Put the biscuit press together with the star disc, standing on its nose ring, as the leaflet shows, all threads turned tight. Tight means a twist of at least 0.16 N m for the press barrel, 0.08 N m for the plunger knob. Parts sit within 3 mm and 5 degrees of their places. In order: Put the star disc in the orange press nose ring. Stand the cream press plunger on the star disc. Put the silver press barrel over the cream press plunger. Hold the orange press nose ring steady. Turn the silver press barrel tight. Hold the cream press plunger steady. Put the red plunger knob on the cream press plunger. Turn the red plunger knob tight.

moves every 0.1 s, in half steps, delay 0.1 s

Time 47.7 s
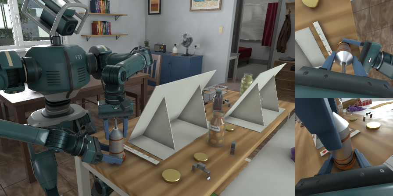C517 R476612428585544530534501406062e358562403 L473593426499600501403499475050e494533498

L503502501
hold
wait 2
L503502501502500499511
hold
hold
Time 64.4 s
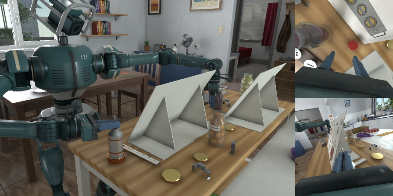C517 R476580428588509546546501411007e353574416 L584601532501600501482501402056e524543577

R506500504500492500500 L478500533498492501500 B499514481
R506500504500494500500 L481500530500494500500 B499512483
R506500504500494500500 L485500524500494500500 B500510485
L487500517 B500508489
R503500501500498500500 L492500513500496500500 B500506492
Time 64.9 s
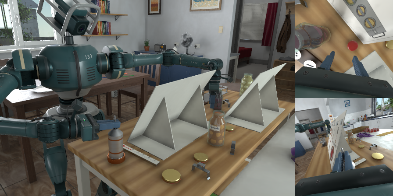C517 R476580429588509546546501411007e355575424 L584601531500600500482500402056e529545582

L496498508
hold
hold
hold
hold
L511504488500506500500
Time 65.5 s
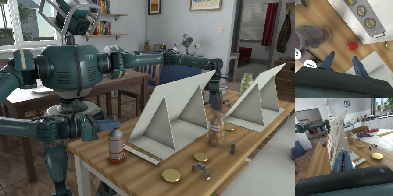C517 R476580428589509545546501411007e355575425 L584601532500600501482501402056e530546584

L522508477500514500500
L527512469500520500500
L528518467500522500500
L521526476500516500500
L509534490500510500500
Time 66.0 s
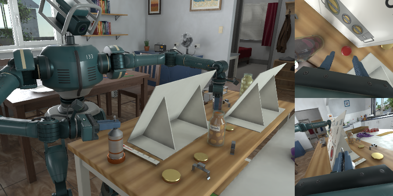C517 R476580428589509545546501411007e355575425 L589604526500600501469501405056e533544575

L504534499499506498500
L502530499499504498500
L499518498500502500500
hold
hold
